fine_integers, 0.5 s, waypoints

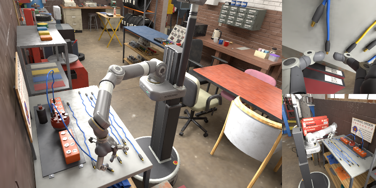R 572 487 47, -14 7 -99, -82 -57 8, 21, tips 0 -23 158, 30 125 156, 0 21 160, -30 125 156. Base. Camera 764 1181 904, -39 -77 -50, -91 41 7
57196,48703,4738,27691,-14573,-2496,2089,0,-2329,15764,3034,12470,15649,0,2090,15965,-3034,12484,15637,0,0,0

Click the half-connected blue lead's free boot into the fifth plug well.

57492,48465,3454,27723,-14663,-2455,2071,0,-2272,15759,3034,12464,15656,0,2071,15923,-3034,12477,15644,3,-1,10
